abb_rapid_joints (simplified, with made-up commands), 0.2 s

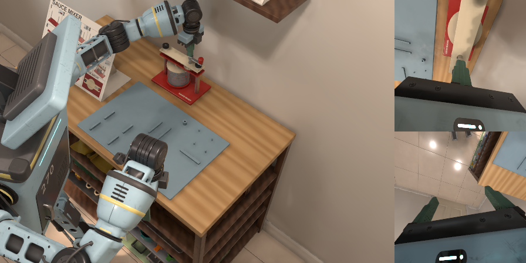R joints 109 25 -69 94 -77 114 -107, 416 -114 396, 0 1 -100, 0 100 1, 110. L joints 70 70 -39 55 68 -104 -52, 399 697 214, 0 1 -100, 51 86 1, 0. Torso joints 515. Base. Camera 582 -729 1450, -6 63 -77, 99 15 5
T_ROB_R: MoveAbsJ [109.3,25.3,-69.0,93.6,-76.7,114.4,-106.5], v10, fine, tool0;
T_ROB_R: g_MoveTo 110.0;
T_ROB_L: MoveAbsJ [70.0,70.5,-39.5,55.4,67.9,-103.7,-52.3], v10, fine, tool0;
T_ROB_L: g_MoveTo 0.0;
Set_torso [515.5];
Set_base [0.0,0.0,0.0];

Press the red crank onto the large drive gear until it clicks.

T_ROB_R: MoveAbsJ [109.7,25.3,-68.8,93.8,-76.6,114.6,-106.3], v20, fine, tool0;
T_ROB_L: MoveAbsJ [70.5,70.4,-39.3,55.5,68.1,-104.2,-52.3], v20, fine, tool0;
Set_base [0.1,0.0,0.0];
